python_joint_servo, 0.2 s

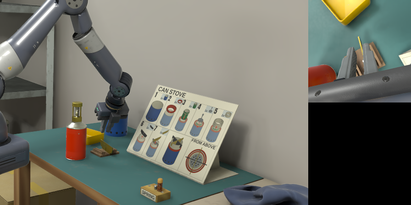R joints 28 50 89 45 49 60, 525 -111 90, 28 46 -84, 86 -51 0, 14. Torso joints 540. Camera -856 -1119 558, 84 49 -21, 52 -85 6
arm.servo_j([0.488, 0.869, 1.561, 0.793, 0.853, 1.042])
arm.gripper.move(0.014)
torso.move(0.540)

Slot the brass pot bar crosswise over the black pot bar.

arm.servo_j([0.487, 0.911, 1.562, 0.821, 0.823, 1.002])
arm.gripper.move(0.019)
